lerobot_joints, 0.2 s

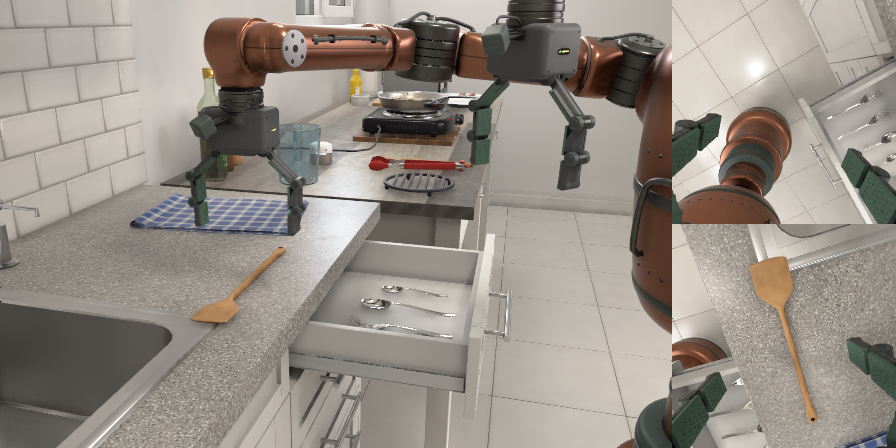R joints 91 50 -75 54 96 -92 -21, 761 -361 251, 0 0 -100, 70 -72 0, 138. L joints 107 33 -66 101 109 -97 92, 506 -68 366, 0 0 -100, 0 -100 0, 138. Torso joints 379. Camera 1080 489 555, -46 -83 -31, -87 49 0
{"right_j1.pos": 90.5, "right_j2.pos": 49.7, "right_j3.pos": -75.4, "right_j4.pos": 54.0, "right_j5.pos": 96.1, "right_j6.pos": -91.8, "right_j7.pos": -21.0, "right_grip.pos": 100, "left_j1.pos": 107.4, "left_j2.pos": 33.5, "left_j3.pos": -66.3, "left_j4.pos": 100.7, "left_j5.pos": 108.7, "left_j6.pos": -96.5, "left_j7.pos": 92.4, "left_grip.pos": 100, "t1.pos": 379.1}

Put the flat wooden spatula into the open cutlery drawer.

{"right_j1.pos": 90.4, "right_j2.pos": 49.7, "right_j3.pos": -75.4, "right_j4.pos": 53.9, "right_j5.pos": 96.0, "right_j6.pos": -91.8, "right_j7.pos": -21.1, "right_grip.pos": 71, "left_j1.pos": 107.4, "left_j2.pos": 33.5, "left_j3.pos": -66.3, "left_j4.pos": 100.7, "left_j5.pos": 108.7, "left_j6.pos": -96.5, "left_j7.pos": 92.4, "left_grip.pos": 100, "t1.pos": 379.1}
